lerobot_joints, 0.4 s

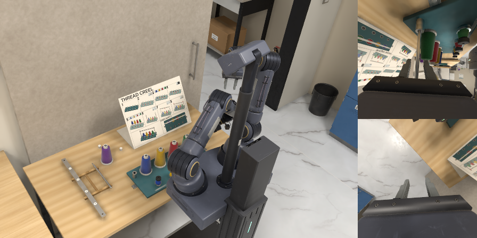R joints -10 10 -36 96 -14 68 20, 388 -412 281, 0 0 -100, 64 77 0, 43. L joints -73 81 -5 70 -41 95 146, 327 -139 138, 43 74 -51, -86 51 0, 34. Torso joints 574. Base. Camera -703 925 1436, 57 -51 -64, -62 -78 7
{"right_j1.pos": -10.0, "right_j2.pos": 9.5, "right_j3.pos": -35.5, "right_j4.pos": 95.9, "right_j5.pos": -13.9, "right_j6.pos": 68.2, "right_j7.pos": 19.5, "right_grip.pos": 39, "left_j1.pos": -72.8, "left_j2.pos": 81.3, "left_j3.pos": -5.3, "left_j4.pos": 69.8, "left_j5.pos": -41.4, "left_j6.pos": 94.6, "left_j7.pos": 146.3, "left_grip.pos": 31, "t1.pos": 573.5, "forward.pos": 0.0, "left.pos": 0.0, "turn_left.pos": 0.0}

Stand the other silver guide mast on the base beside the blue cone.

{"right_j1.pos": -10.0, "right_j2.pos": 9.5, "right_j3.pos": -35.5, "right_j4.pos": 95.9, "right_j5.pos": -13.9, "right_j6.pos": 68.2, "right_j7.pos": 19.5, "right_grip.pos": 39, "left_j1.pos": -68.6, "left_j2.pos": 71.2, "left_j3.pos": -1.3, "left_j4.pos": 77.3, "left_j5.pos": -38.4, "left_j6.pos": 83.7, "left_j7.pos": 145.1, "left_grip.pos": 31, "t1.pos": 573.5, "forward.pos": 0.1, "left.pos": -0.1, "turn_left.pos": 0.0}
